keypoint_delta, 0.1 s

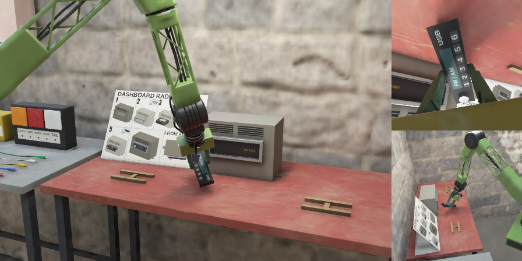R 10 473 1379, 12 84 53, -96 24 -17, 48. Base. Camera 550, 0 25 97, 100 1 0

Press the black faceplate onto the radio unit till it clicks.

R511504493490474528527480528 B500500500
